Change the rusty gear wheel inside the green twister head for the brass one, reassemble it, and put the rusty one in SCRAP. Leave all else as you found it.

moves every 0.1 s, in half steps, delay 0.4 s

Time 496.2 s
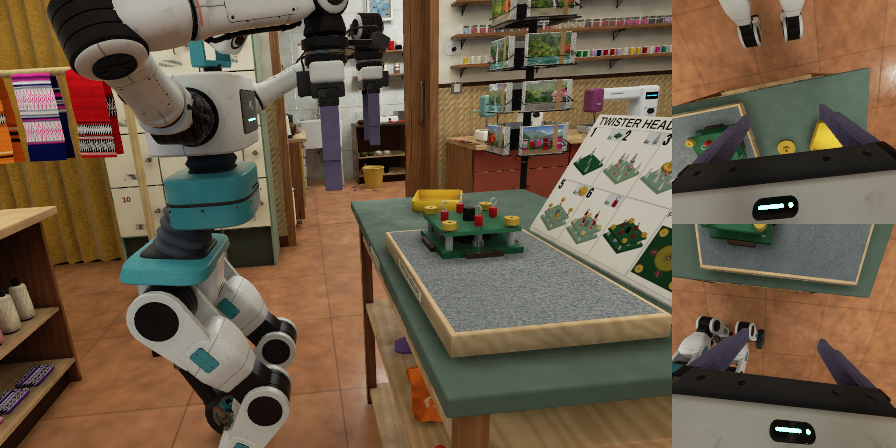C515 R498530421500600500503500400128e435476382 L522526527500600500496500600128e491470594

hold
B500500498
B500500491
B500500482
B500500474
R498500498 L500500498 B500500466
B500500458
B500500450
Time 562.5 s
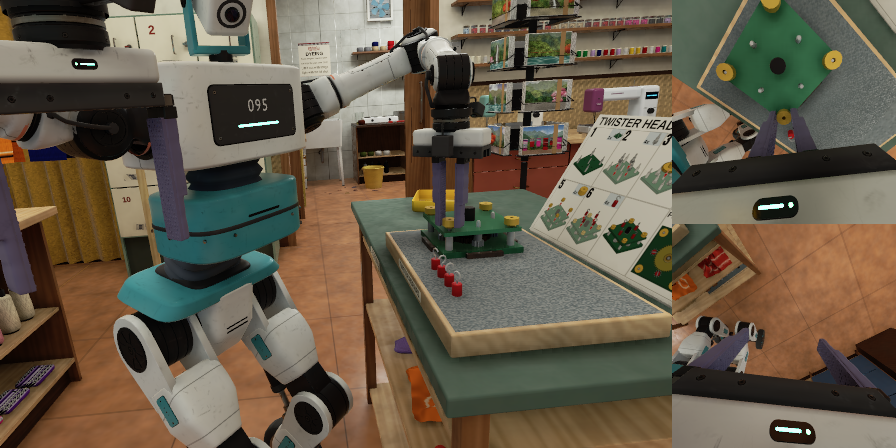C515 R449530339500600500443500418128e375476345 L550558443500600500585500447026e552475517

L500492502
L500484502
L498476500
L501472496500502500500
L502470486500516500500
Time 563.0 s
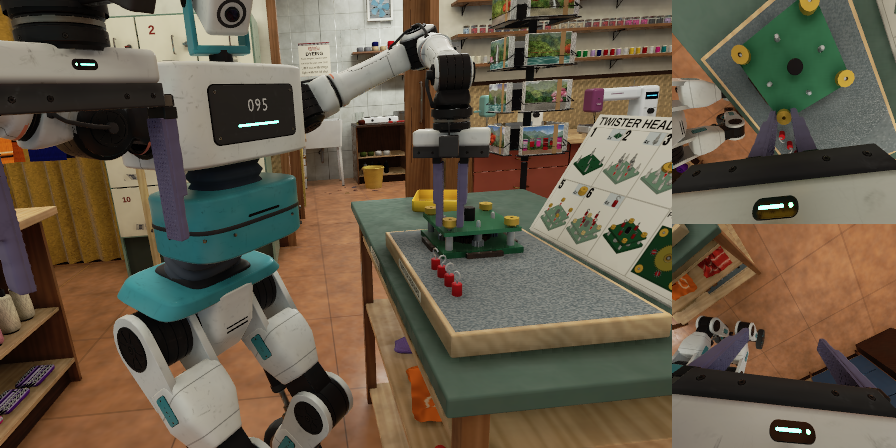C515 R449530339500600500443500418128e375476345 L551558443500600500594500466026e551473516

L504470474500536500500
L506480460500568500500
L505494452500598500500
L506502444500610500500
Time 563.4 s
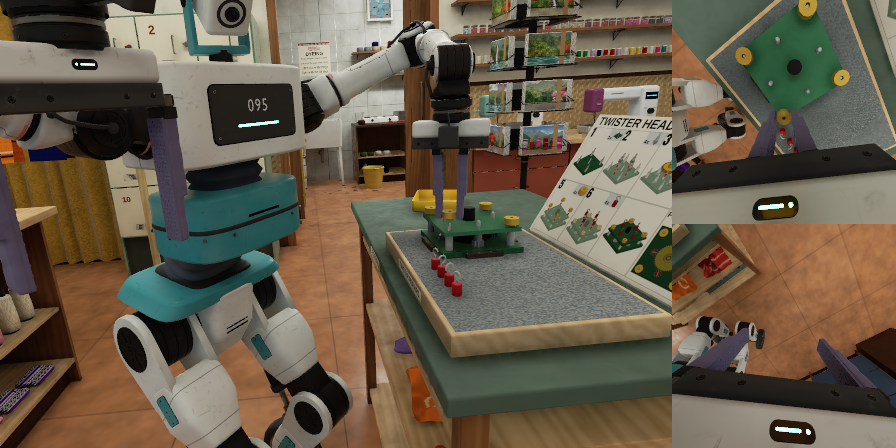C515 R449530339500600500443500418128e375476345 L551553443500600500594500465026e550471517

L509502441498612500500e504516444
L507502440498614500500e502514446
L507502440498614500500
L509502439498612500500
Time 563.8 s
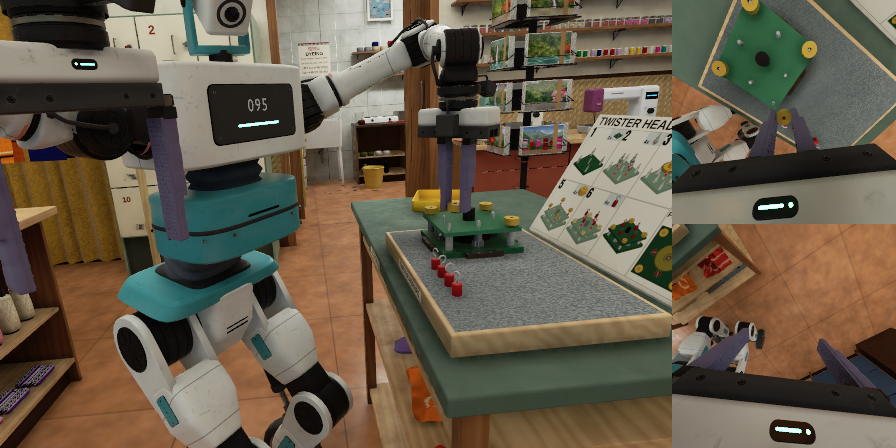C515 R449530339500600500443500418128e375476345 L551549435500600501566501425026e551472509

L509502439498612500500
L506504442498614500500
L506506448498614498500
L506508458498612500500
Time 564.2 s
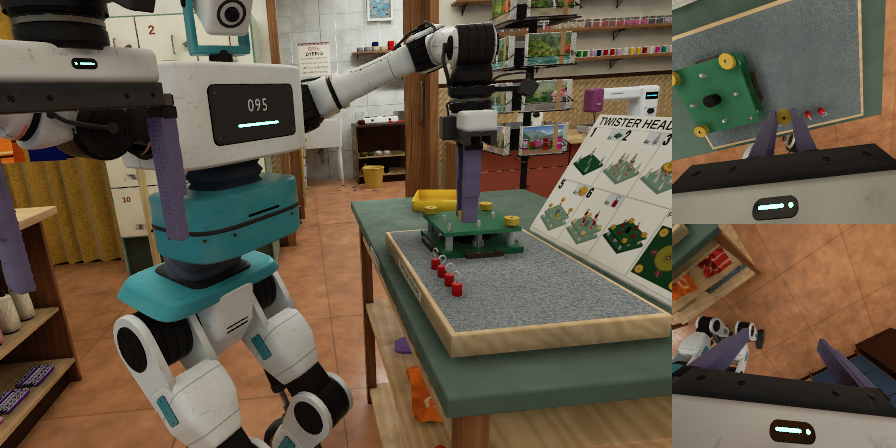C515 R449530339500600500443500418128e375476345 L553550422500600501486501401026e552476497

L505514466500602500500
L503538466500564500500
L503560464
L503560478498504500500e497526479
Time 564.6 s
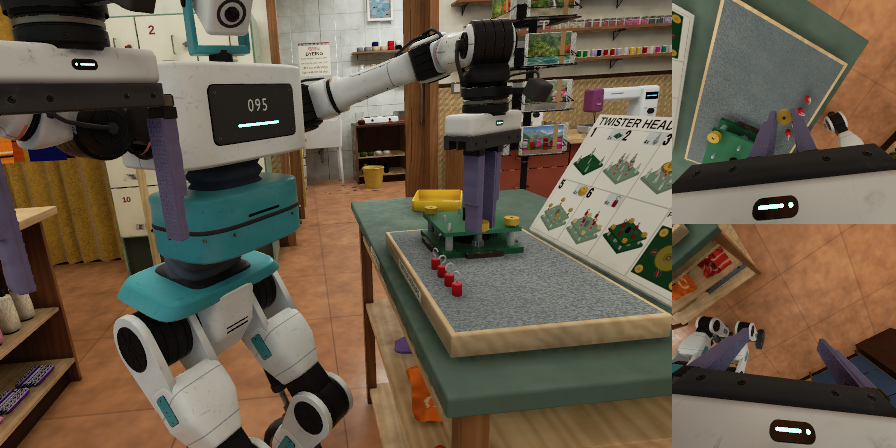C515 R449530339500600500443500418128e375476345 L554550411500600500423500437026e551482484

L503546492e501514496
L500524500
hold
hold
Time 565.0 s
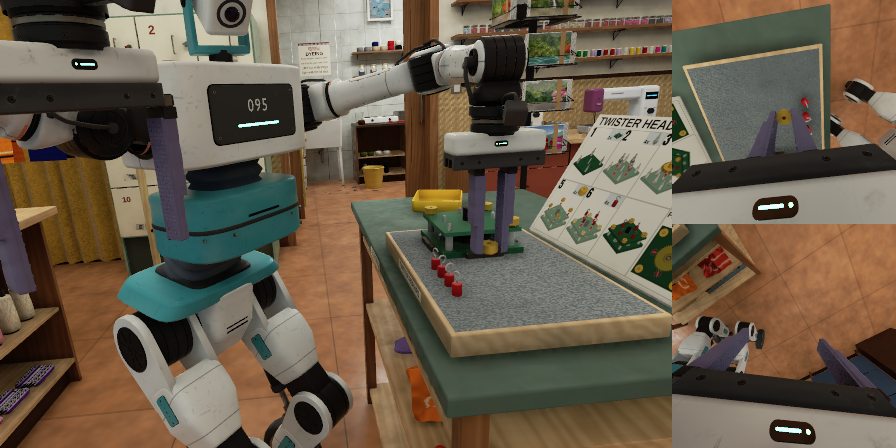C515 R449530339500600500443500418128e375476345 L555557403500600501400500491026e549488476

hold
L500508500
L500518500
L500526500
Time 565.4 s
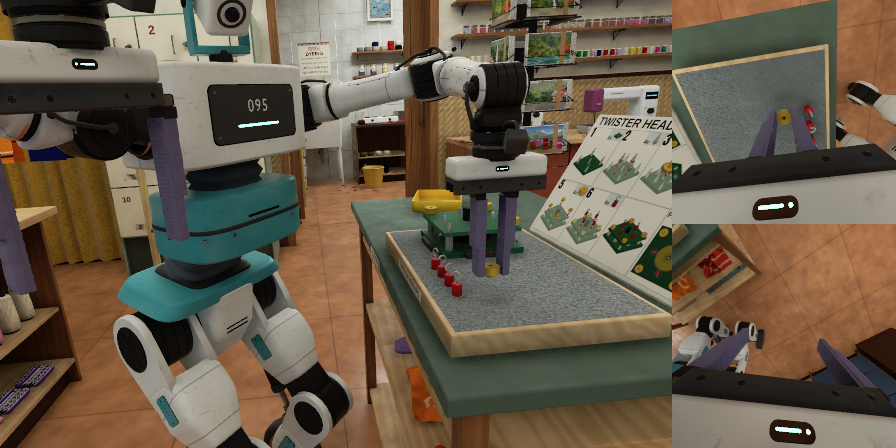C515 R449530339500600500443500418128e375476345 L555565401500600500400500492026e549490476

L500530500
L500526500
L500516500500500500516
L500508500
hold
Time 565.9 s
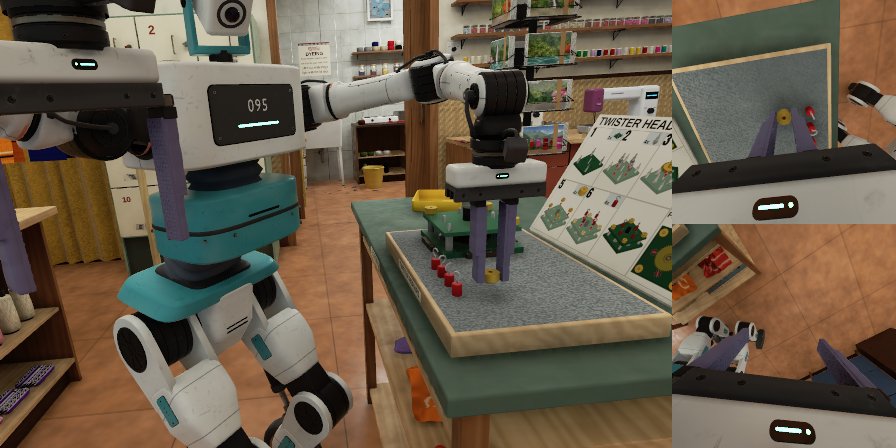C515 R449530339500600500443500418128e375476345 L556568401500600500400500492026e550492475

hold
hold
hold
hold
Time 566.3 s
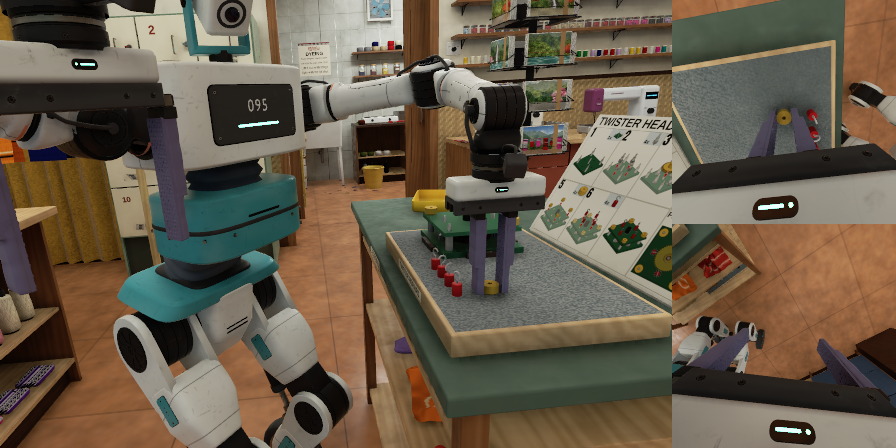C515 R449530339500600500443500418128e375476345 L555572401500600500400500492026e550494475

hold
hold
hold
L500484500
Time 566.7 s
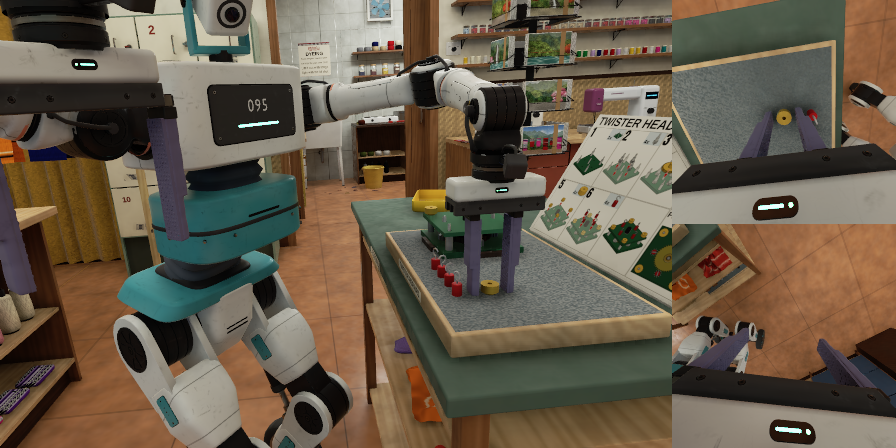C515 R449530339500600500443500418128e375476345 L556573401500600500400500492042e550494475

L500462500
L502434502
L503416508500502500500
L506424527500516500500
L513444546500536500500
L521470566500562500500
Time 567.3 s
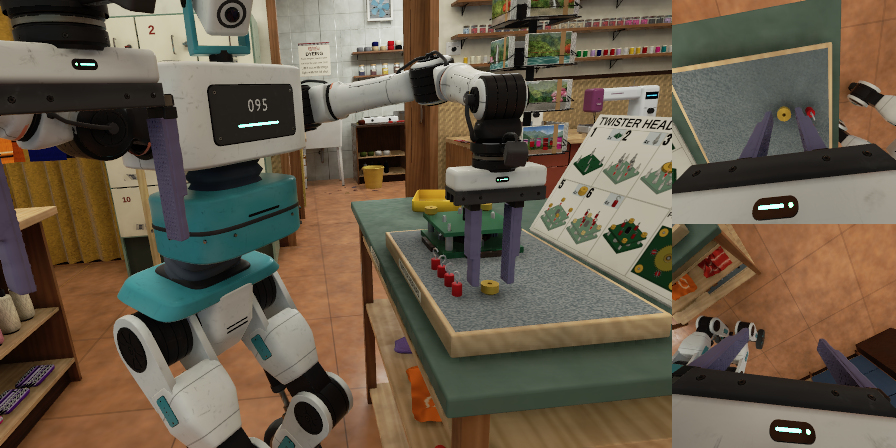C515 R449530339500600500443500418128e375476345 L556567401500600500400500492042e550492475

L525488580502584500500
L527500591502594500500
L528502597502596500500
L530502601502596502500
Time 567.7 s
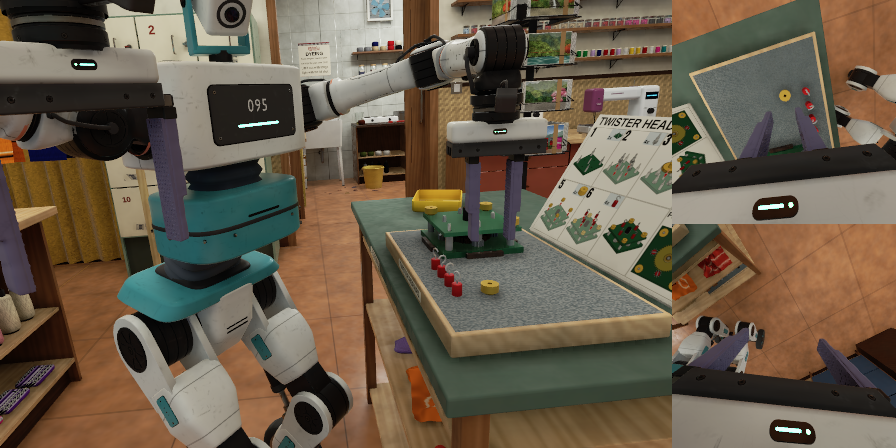C515 R449530339500600500443500418128e375476345 L558552408500600499401501512042e551485482

L530502601502596502500e502510593
L530504601502596500500e497510592
L530502601502596500500e491512590
L530502601502596500500
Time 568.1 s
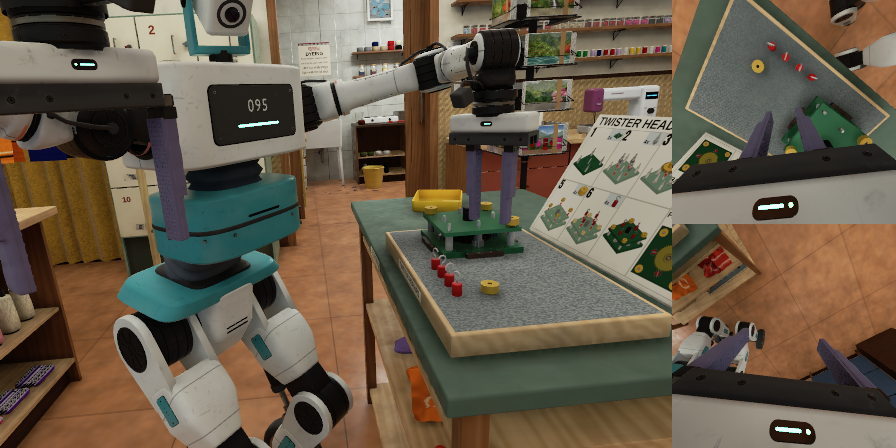C515 R449530339500600500443500418128e375476345 L564552429501600500432501573042e556486501

L530502599502594500500
L528502597502592500500
L525502591502588500500
L520502570502568500500
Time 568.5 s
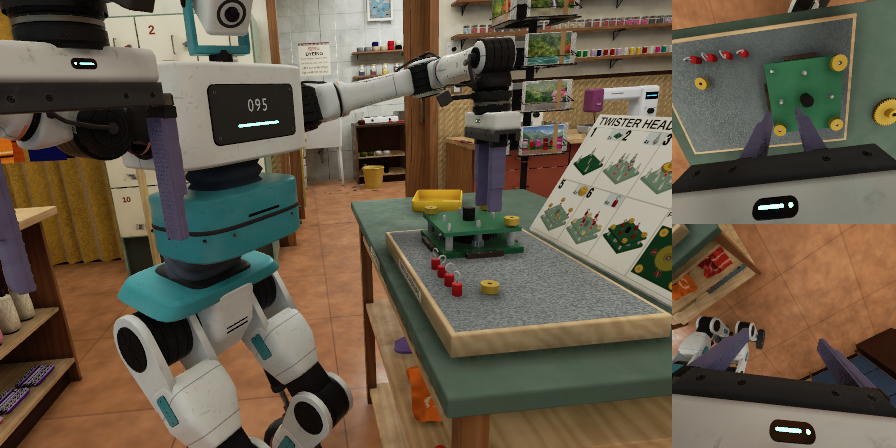C515 R449530339500600500443500418128e375476345 L571552451500600499498501600042e555489522

L514500544502544500500
L507500521502522500500
hold
hold
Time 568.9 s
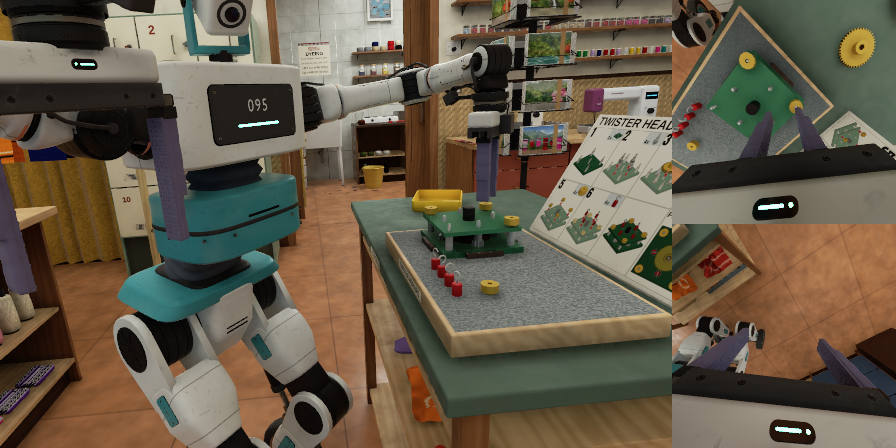C515 R449530339500600500443500418128e375476345 L577553471500600499560500580042e550493540

hold
L500516500500518500500
L500530500500534500500
L500534500500530500500
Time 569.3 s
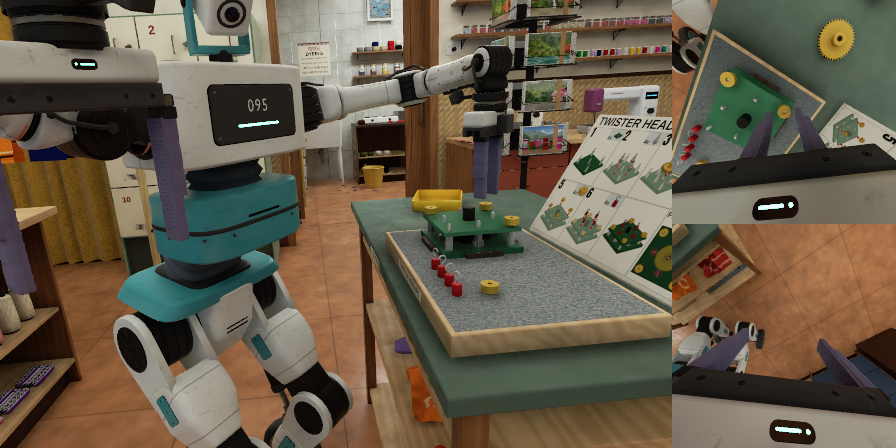C515 R449530339500600500443500418128e375476345 L578553476500600500571500570042e548494544

L500526500500518500460
L500516500500508500460e497496504
L500504500500502498460
hold
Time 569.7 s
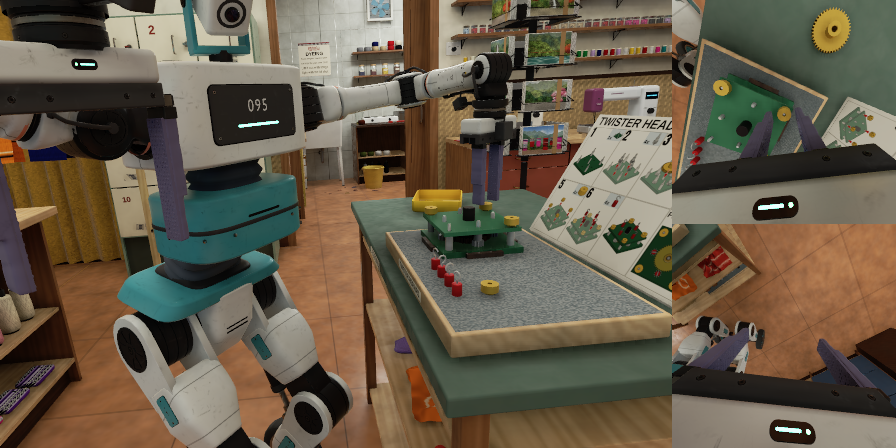C515 R449530339500600500443500418128e375476345 L578556476500600500579500561042e548496544

L500500500500500500469
hold
hold
hold
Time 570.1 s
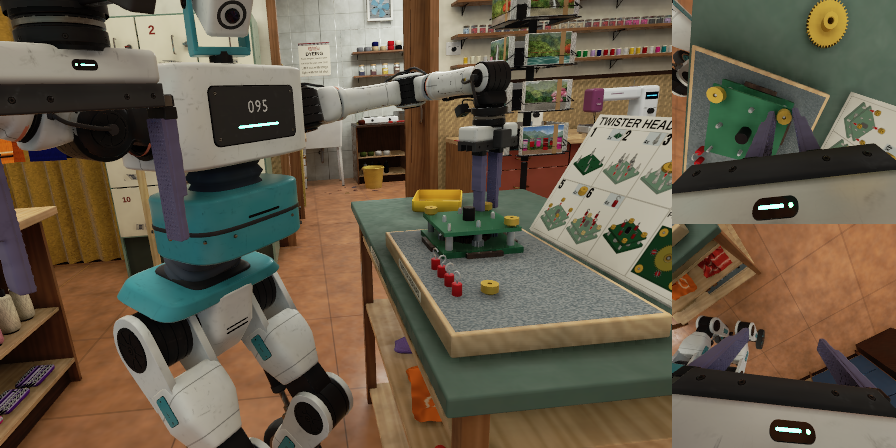C515 R449530339500600500443500418128e375477345 L578560476501600501584499554026e548496544

L500500500500450500500
L500500500498400500500
L500500500498382500500
L500500500500382500500
L500500500500382500500e500496500
L500500500498382500500
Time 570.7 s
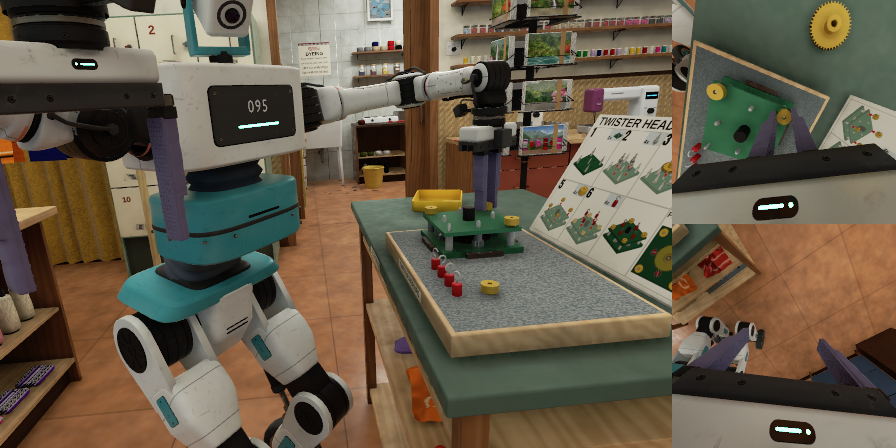C515 R449530339500600500443500418128e375476345 L578560476501600501575499566026e548496544

L500500500498382500500
L500500500500380500500e497494504
L500500500500380500500
L500500500500382500500
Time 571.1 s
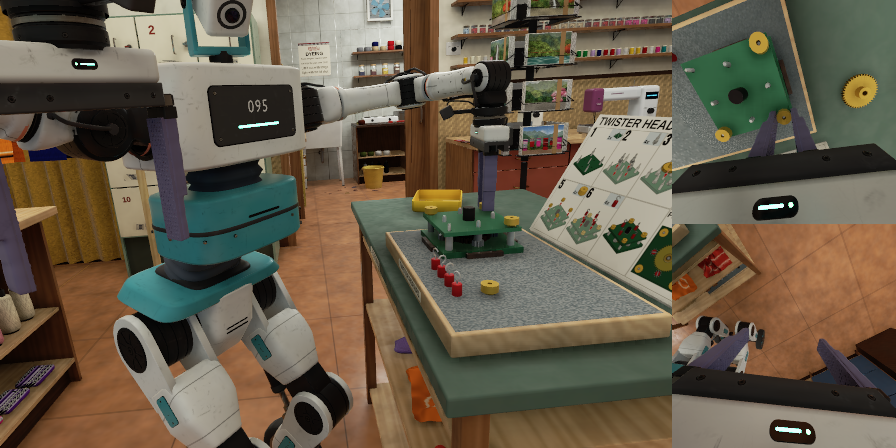C515 R449530339500600500443500418128e375476345 L578560476500600501496499600026e548496544

L500500500500382498500
L500500500500382498500
L500500500500382498500e497492504
L500500500500380498500
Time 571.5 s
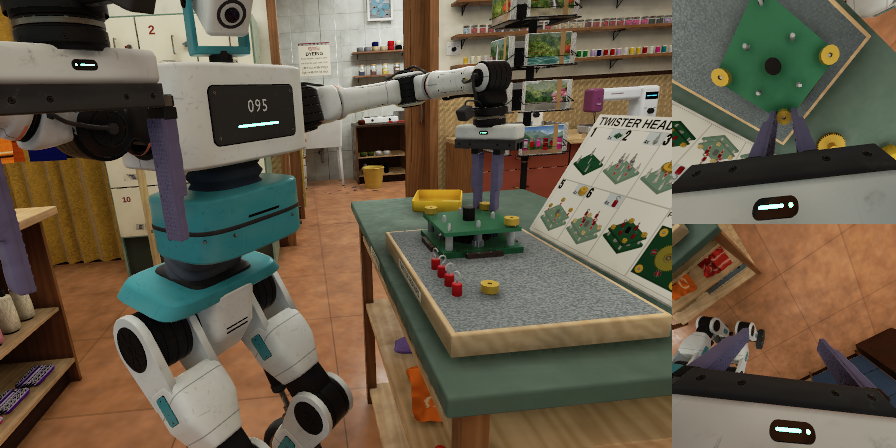C515 R449530339500600500443500418128e375476345 L578560476500600500426500568026e548495544

L500500500500380498500
L500500500500382498500
L500500500500382498500
L500500500500382498500e500496498
